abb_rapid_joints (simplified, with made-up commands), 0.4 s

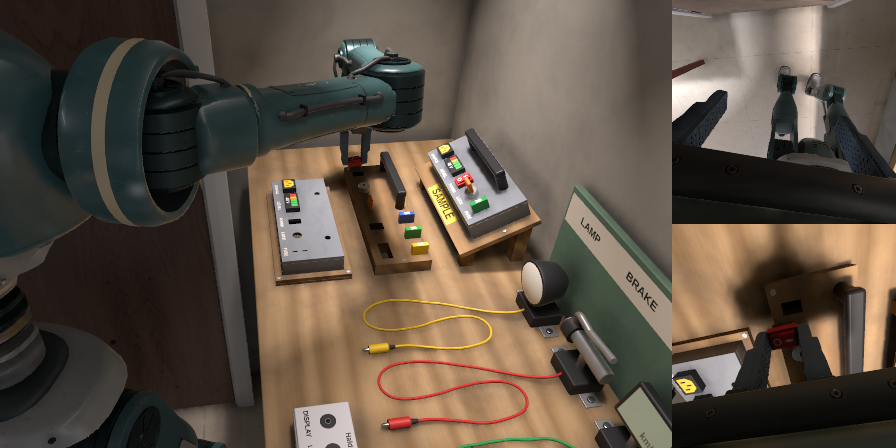R joints 81 48 -93 65 -92 78 0, 557 -376 74, 1 -1 -100, 30 -95 1, 29. L joints 112 58 -84 134 -64 99 -101, 293 196 299, 0 0 -100, 0 -100 0, 110. Torso joints 457. Base. Camera -404 -463 650, 78 10 -61, 14 -99 2
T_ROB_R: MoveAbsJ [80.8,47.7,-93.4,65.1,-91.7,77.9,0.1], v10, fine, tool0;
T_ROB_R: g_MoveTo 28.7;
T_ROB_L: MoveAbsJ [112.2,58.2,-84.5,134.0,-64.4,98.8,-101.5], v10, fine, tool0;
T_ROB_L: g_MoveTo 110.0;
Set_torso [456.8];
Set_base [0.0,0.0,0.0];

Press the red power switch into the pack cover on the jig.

T_ROB_R: MoveAbsJ [83.8,60.0,-97.0,94.1,-94.2,78.0,17.0], v300, fine, tool0;
T_ROB_R: g_MoveTo 0.0;
T_ROB_L: MoveAbsJ [112.4,58.1,-84.3,133.8,-64.1,99.0,-101.5], v10, fine, tool0;
Set_torso [454.9];
Set_base [0.1,0.0,0.0];
